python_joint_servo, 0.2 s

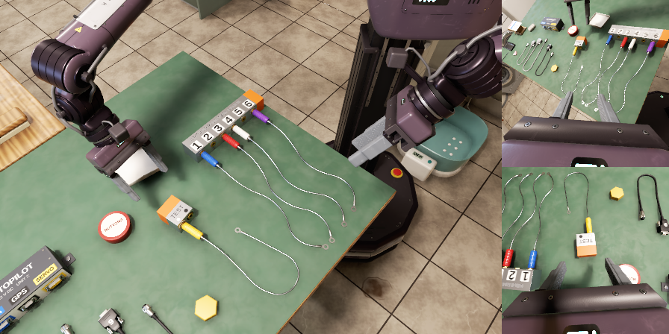R joints 83 86 -94 61 -75 35 -171, 415 -584 100, 26 43 -86, 85 -52 0, 74. L joints 95 16 -88 106 -53 -4 -112, 422 -179 232, 13 -63 -76, -90 25 -36, 46. Torso joints 773. Camera 809 -318 757, -55 -7 -83, -6 100 -4
right.servo_j([1.444, 1.508, -1.646, 1.073, -1.307, 0.609, -2.987])
right.gripper.move(0.074)
left.servo_j([1.650, 0.281, -1.532, 1.845, -0.917, -0.062, -1.954])
left.gripper.move(0.046)
torso.move(0.773)

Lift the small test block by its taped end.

right.servo_j([1.413, 1.497, -1.655, 1.083, -1.254, 0.620, -2.957])
left.servo_j([1.651, 0.283, -1.532, 1.846, -0.918, -0.061, -1.954])
